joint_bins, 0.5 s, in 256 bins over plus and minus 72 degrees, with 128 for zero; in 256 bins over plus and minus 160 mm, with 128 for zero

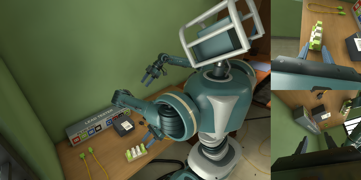R joints 73 33 -64 101 -90 65 -16, 485 10 301, 14 69 -71, -98 19 -1, 54. L joints 82 10 -133 123 -107 104 22, 248 208 69, 15 73 -67, 98 -20 0, 42. Torso joints 451. Base. Camera -216 539 814, 71 -45 -54, -58 -81 -9

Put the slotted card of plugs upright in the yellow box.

128 128 128 128 128 128 128 125 145 152 143 145 142 114 108 181 128 128 128 128
